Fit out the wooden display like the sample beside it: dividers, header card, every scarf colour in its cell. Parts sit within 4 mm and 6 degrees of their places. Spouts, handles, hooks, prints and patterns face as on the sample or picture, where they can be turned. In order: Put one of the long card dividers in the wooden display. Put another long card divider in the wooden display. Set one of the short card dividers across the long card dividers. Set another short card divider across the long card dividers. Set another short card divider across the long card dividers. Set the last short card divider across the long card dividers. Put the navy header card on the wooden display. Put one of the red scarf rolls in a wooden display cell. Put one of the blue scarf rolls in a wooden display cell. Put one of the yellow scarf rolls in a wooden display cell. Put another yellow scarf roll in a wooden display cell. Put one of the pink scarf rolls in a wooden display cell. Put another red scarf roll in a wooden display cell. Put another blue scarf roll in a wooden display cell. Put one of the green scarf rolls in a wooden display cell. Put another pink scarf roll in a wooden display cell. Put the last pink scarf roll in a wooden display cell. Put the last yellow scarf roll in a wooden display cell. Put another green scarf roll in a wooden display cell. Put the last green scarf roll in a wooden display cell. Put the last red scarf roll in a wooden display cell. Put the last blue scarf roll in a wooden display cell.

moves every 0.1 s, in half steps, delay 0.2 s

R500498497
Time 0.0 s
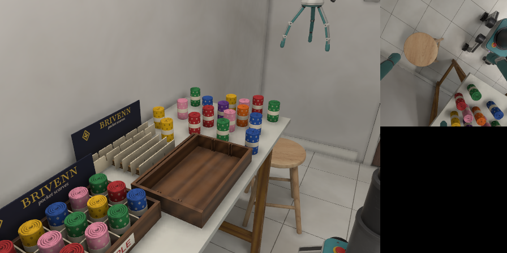C527 R617569556500600500452500412175t500404700i583548700m417548700e705487557

hold
R502498496
R504498496
R506500497499502501500
R507502496497502503500
R509506497496504504500
R509508495496504504500
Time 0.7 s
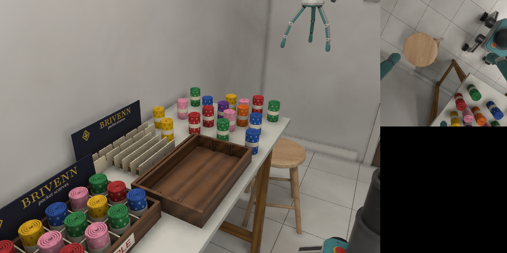C527 R618569556500600499452499412175t500404700i583548700m417548700e706488556

R510510493493504504500e524538485
R509512489491504505500e524544485
R506514486490504507500e523554484
R502518482490504507500e524562482
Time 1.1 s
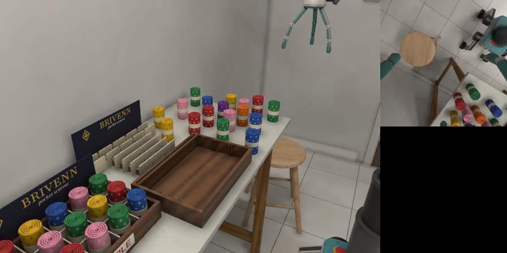C527 R619571555497600496450495413175t500404700i583548700m417548700e709492555

R496520476489502508500e519566482
R491524470487500510500e515572480
R484526463483498511500e509576480
R474526456481498512500e502586479
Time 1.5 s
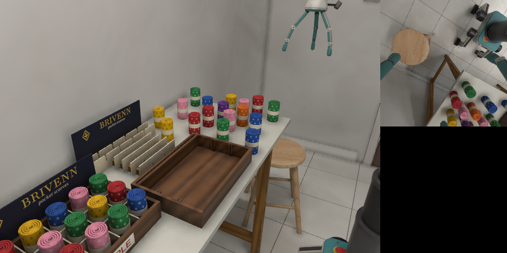C527 R619574552493599490449488415175t500404700i583548700m417548700e712500553

R463526450483496514500e492590480
R453524442483492514500e479592481
R442524437481488515500e468590484
R434522431481484515500e459586486
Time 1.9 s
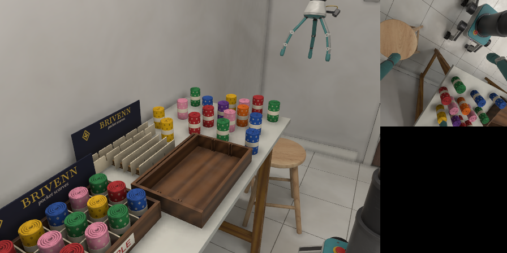C527 R615578546487597481451477416175t500404700i583548700m417548700e712512550

R425518425483482517500
R418514420483478517500
R414510419486476517500e431560497
R410506417487472515500e422550503
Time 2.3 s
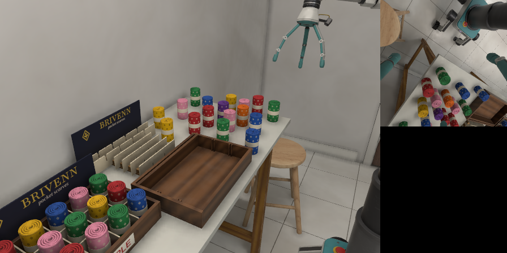C527 R605582534481593470460464415175t500404700i583548700m417548700e705526548

R408500413490470515500e416538505
R409496410490468515500e409530507
R409492408493466515500e405520508
R411488408494464514500e399512508
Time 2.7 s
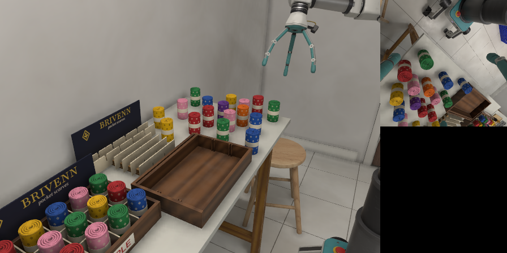C527 R588584518479588458479454414175t500404700i583548700m417548700e692536548

R416484406498462513500e395502509
R420480408501462513500e392492509
R424478409505462511500e392484509
R430476412508460511500e392472509
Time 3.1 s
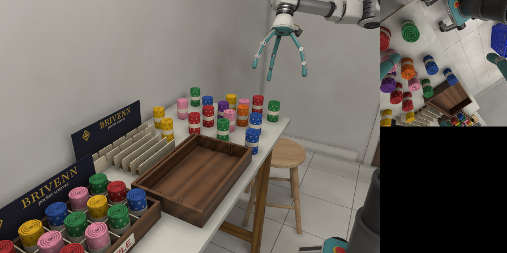C527 R573582503482585451501451413175t500404700i583548700m417548700e674539549

R437476417510460510500e394464508
R444478424514462509500e397454508
R452480433515462507500e401448504
R457480441518464507500e405440502
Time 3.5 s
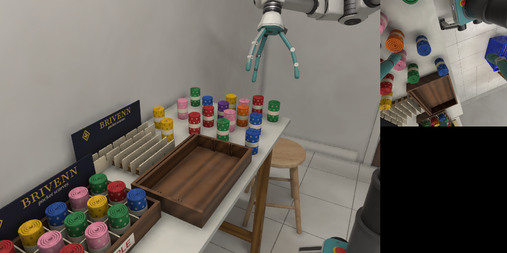C527 R562579489488587452524455414175t500404700i583548700m417548700e655536550

R460482450520464506500e409432501
R466484458523466506500e415430498
R470486468524470505500e422426497
R472488477524472505500e431426494
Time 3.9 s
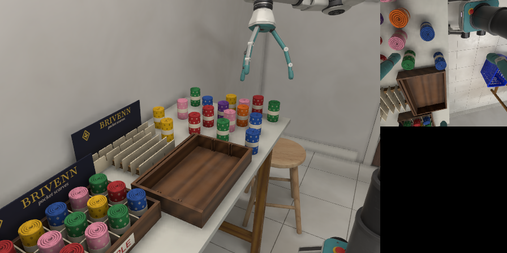C527 R555576480495591459544465417175t500404700i583548700m417548700e637526551

R475488485525474503500e438426493
R477490494525476503500e444428490
R482490501527478502500e448426489
R483490505524480502500e456430489
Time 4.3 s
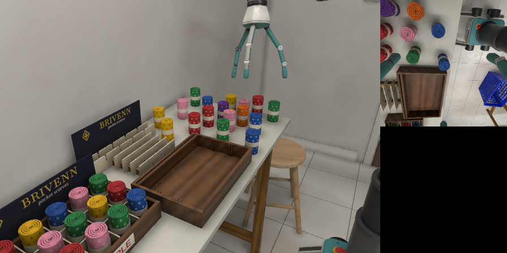C527 R550575478498596472558478421175t500404700i583548700m417548700e624514550

R484488510523482500500e462432489
R486490514521486502500e472438491
R487490515520488500500e473442490
R490490515518490502500e480452491
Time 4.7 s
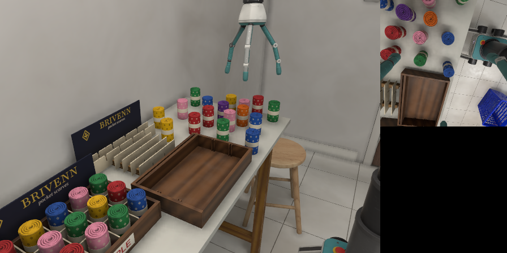C527 R547574480500599485567489426175t500404700i583548700m417548700e616502547

R491490514517492500500e485460493
R493490513514492500500e489468494
R494492511511494500500e487470493
R494494508508496500500
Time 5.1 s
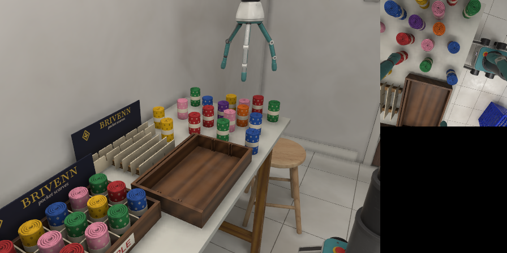C527 R545572484500600495571497429175t500404700i583548700m417548700e612493546

hold
hold
hold
hold
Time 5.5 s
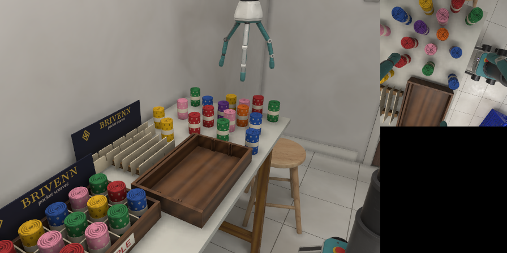C527 R544572486500600500572500431175t500404700i583548700m417548700e610489544

hold
hold
R502496496
R503496494
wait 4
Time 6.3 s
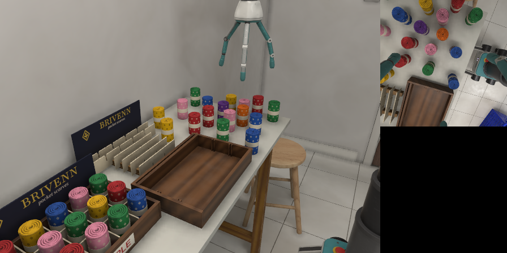C527 R544572485500600500572500431175t500404700i583548700m417548700e610489544

B503506499
B508516498
B514528496
B520539495
B525548493
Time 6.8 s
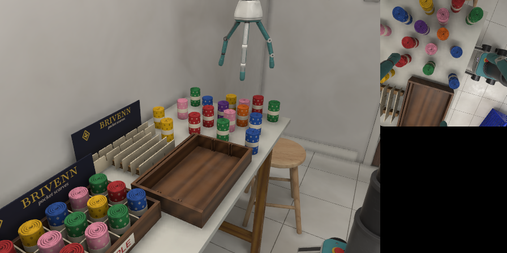C527 R543571485500600499572500431175t500404700i583548700m417548700e607489543

B528554492
B530558492
B531559492
B532558491
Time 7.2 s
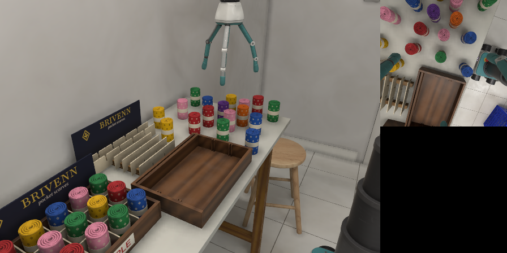C527 R526572474500600500571500430175t500404700i583548700m417548700e591489531

B530555492
B527550493
B522543494
B518534495
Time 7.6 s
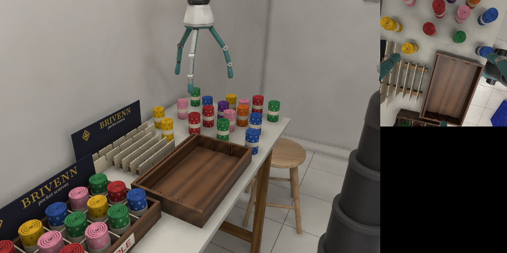C527 R504572462500600500569500428175t500404700i583548700m417548700e572489518

B512524497
B506512498
hold
hold
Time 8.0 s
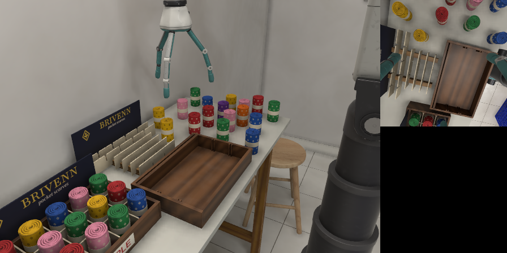C527 R491572454500600500568500427175t500404700i583548700m417548700e561489511

hold
hold
hold
hold
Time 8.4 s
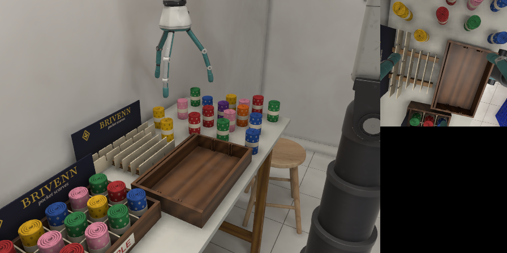C527 R491572455500600500568500427175t500404700i583548700m417548700e561489511

hold
hold
hold
hold
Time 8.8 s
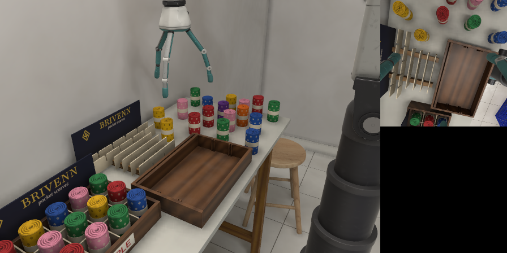C527 R491572454500600500568500427175t500404700i583548700m417548700e560489510

R496498499500488500500t500504500i497498500m503498500
R487498499500472500500t500509500i492495500m508495500
R476498500500446500500t500512500i490494500m510494500
R466498501500424500500t500511500i490495500m510495500
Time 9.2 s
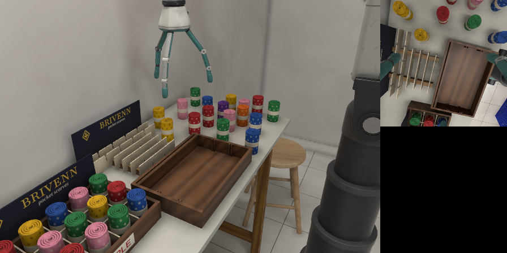C527 R491572455500600500569500428175t500405700i582547700m418547700e560489509

R460498502500408500500t500511500i490495500m510495500
R456498503501402501500t500511500i491495500m509495500
R456498503501400501500t500511500i491494500m509494500
R455498505501400501500t500511500i491494500m509494500
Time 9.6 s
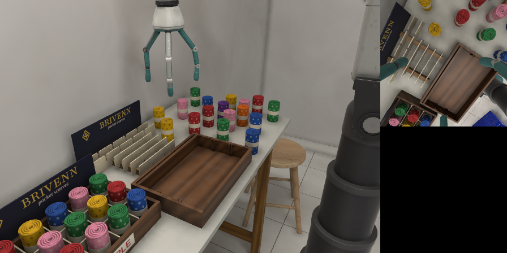C527 R486572455500600499591499458145t500421700i568540700m432540700e557490508

R455498505500400500500t500511500i490494500m510494500
R455498505500400500500t500511500i490495500m510495500
R456498503499400501500t500511500i490495500m510495500
R456498503500400503500t500511500i490494500m510494500
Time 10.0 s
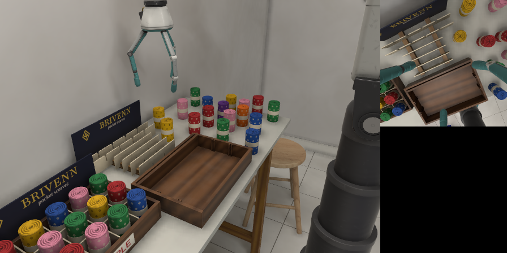C527 R478572456500600500599500513116t500436700i556532700m444532700e552491504

R456498503500400503500t500511500i490494500m510494500
R456498503501398501500t500512500i490494500m510494500
R455498505500398500500t500512500i490494500m510494500
R455498505500398500500t500512500i489494500m510494500
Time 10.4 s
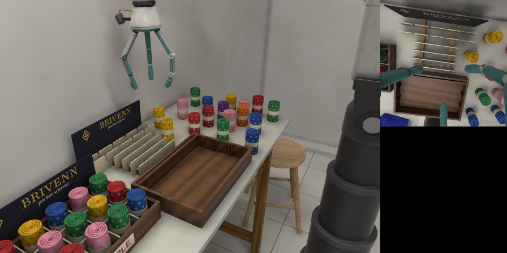C527 R471572458500600500576500565086t500451700i543525700m457525700e548491501

R455498505500400500500t500512500i489494500m511494500
R456498503501400501500t500513500i489494500m511494500
R456498503501400501500t500513500i489494500m511494500
R456500503500400503500t500511500i489493500m511493500
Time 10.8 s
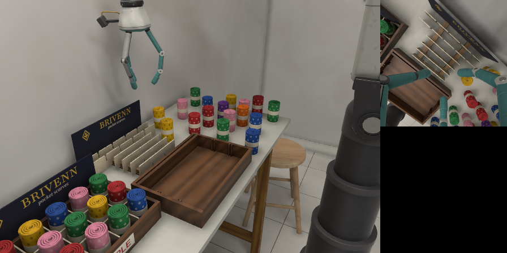C527 R463572459501600499528500596055t500467700i530517700m470517700e543492496

R456510503499400501500i495497500m505497500
R458526505500400500500i495497500m505497500
R459556503500404500500t500507498i492496497m508496497
R462584503501410501500t500501500i498499500m502499500
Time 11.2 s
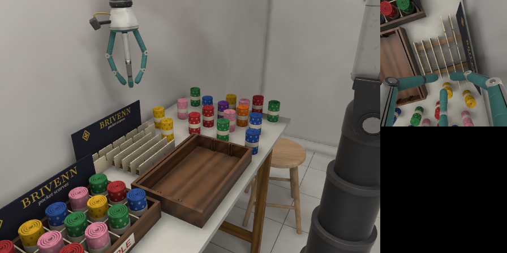C527 R456572460500600500478500598027t500482700i518510700m482510700e539493491

R469606501501426501500
R477616501501444501500t500497501
R484618499500462503500
R490618499500474503500t500499500
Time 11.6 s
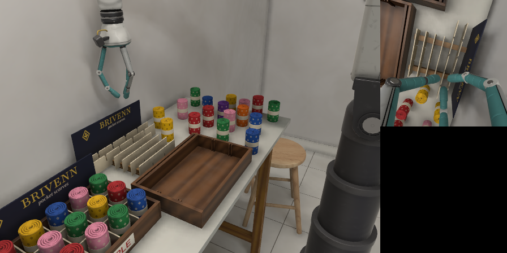C527 R450582461501600500431501573017t500486699i513508699m487508699e534500484

R494614497501482501500
R499606499
R500584497501494501500
R500560497
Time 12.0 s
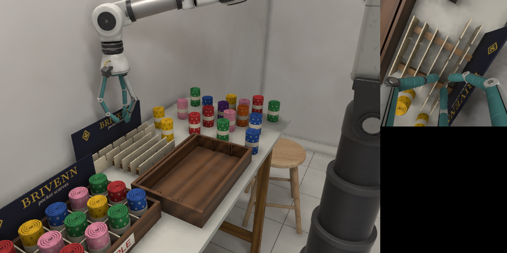C527 R447604461500600500416501554021t500483700i514508700m486509700e532510477

R500532497
hold
hold
hold
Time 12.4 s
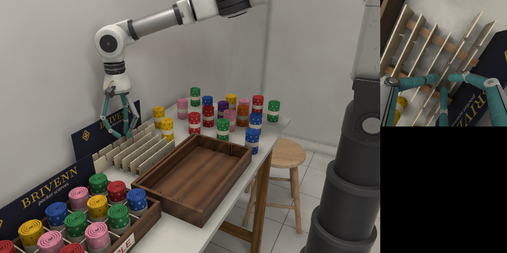C527 R446616461500600500414500552021t500483700i514508700m486509700e531517472

hold
R501504499
R503512497
R503526497
R503534497499500499500
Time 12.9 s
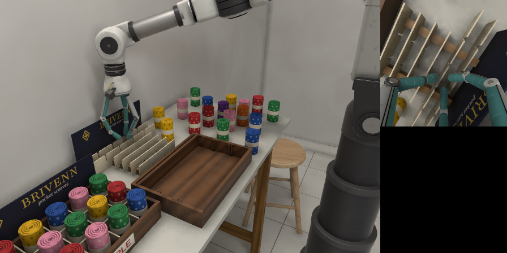C527 R446617461500600500415500552021t500483700i514508700m486509700e531517472

R503534497
R503524497
R503514497
hold
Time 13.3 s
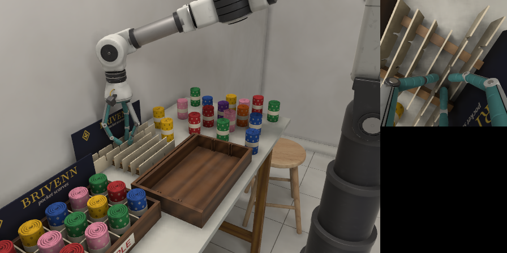C527 R446623461501600499415501552021t500483700i514508700m486509700e531520469

hold
hold
hold
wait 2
R503496497
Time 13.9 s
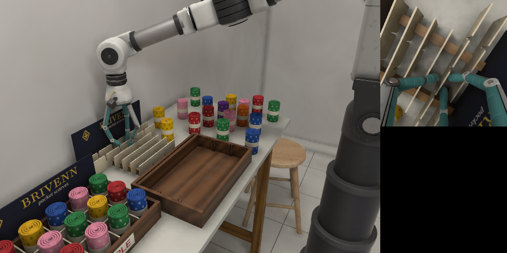C527 R446624461501600499415501552021t500483700i514508700m486509700e531522468

hold
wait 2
Rt500506500i495497500m505497500
hold
Rt500506500i495497500m505497500
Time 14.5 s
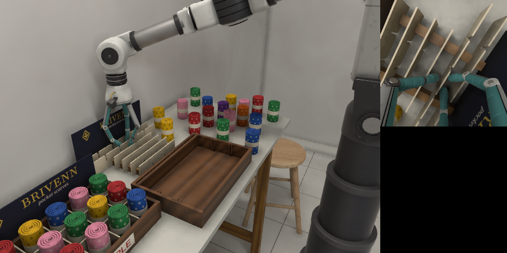C527 R446624461501600499415501552020t500483700i514508700m486508700e531522468

Rt500506500i495497500m505497500
Rt500506500i495497500m505497500
Rt500501500i495497500m505497500
Rt500508497i492494496m508494496
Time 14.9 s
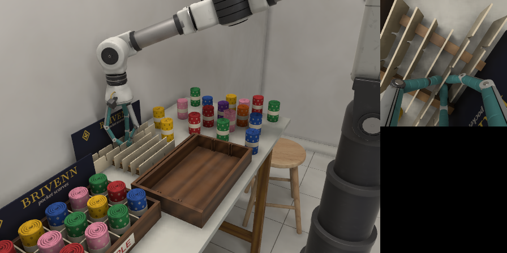C527 R446624461501600499415501552005t500491700i508505700m492505700e531522468

Rt500522490i476485486m524485486
Rt500535482i462477475m538477475
Rt500538479i458474471m542474471
R501488496t500537481i458474471m542474471
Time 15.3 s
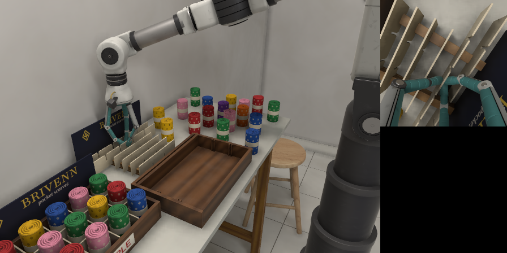C527 R447624461501600499415501552000t500493699i504504699m496504699e531522468

R500476497t500535482
R503448497
R507418495
R521392486
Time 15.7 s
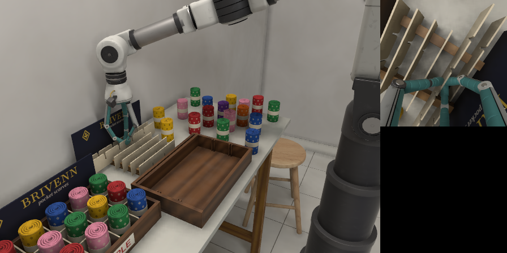C527 R446622461500600499415501552000t500495698i503504699m497504699e531521469

R541382473
R569394458
R595422441
R613452430e547462573
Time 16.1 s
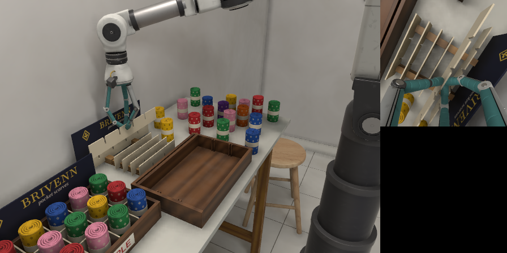C527 R450606459500600500415500552000t500495698i503504699m497504699e533513479

R624478421e545476560
R627490421
R628498420
R626502420
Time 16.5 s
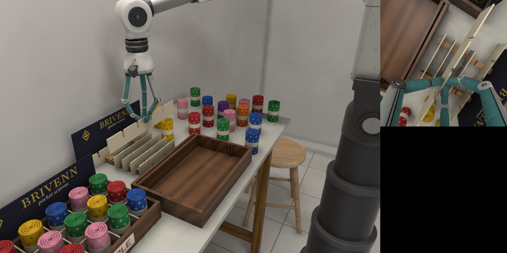C527 R468598448499600500415500552000t500495698i503504699m497504699e541505492

R626506420
R621512422
R619518424
R609532432
